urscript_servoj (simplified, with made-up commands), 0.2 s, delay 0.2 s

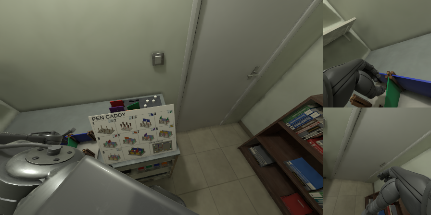R joints -23 134 46 94 111 -69 36, 525 -264 563, 0 0 -100, 100 0 0, 81, tips 13 -10 103, 18 89 104, 3 90 105, -11 90 102, -24 88 86. L joints 41 118 -108 125 3 -56 154, 148 607 136, 10 17 -98, -9 -98 -18, 20, tips 12 -23 105, 17 -56 105, 3 -55 106, -10 -56 102, -23 -58 91. Torso joints 931. Base. Head 23 49. Camera 124 32 678, 61 26 -75, 39 -92 0
right: servoj([-0.4012, 2.3398, 0.8027, 1.6324, 1.9292, -1.1994, 0.6227])
right: rq_move(0)
right: set_thumb([0.013, -0.010, 0.103])
right: set_index([0.018, 0.089, 0.104])
right: set_middle([0.003, 0.090, 0.105])
right: set_ring([-0.011, 0.090, 0.102])
right: set_little([-0.024, 0.088, 0.086])
left: servoj([0.7095, 2.0621, -1.8876, 2.1816, 0.0544, -0.9804, 2.6874])
left: rq_move(193)
left: set_thumb([0.012, -0.023, 0.105])
left: set_index([0.017, -0.056, 0.105])
left: set_middle([0.003, -0.055, 0.106])
left: set_ring([-0.010, -0.056, 0.102])
left: set_little([-0.023, -0.058, 0.091])
set_torso([0.931])
set_base([0.000, 0.000, 0.0000])
set_head([0.3996, 0.8504])

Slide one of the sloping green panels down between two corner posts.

left: servoj([0.7056, 2.1207, -1.9707, 2.1354, -0.3140, -0.7565, 2.6731])
left: rq_move(194)
left: set_index([0.018, -0.056, 0.105])
left: set_little([-0.024, -0.058, 0.092])
set_base([0.000, 0.000, 0.0002])
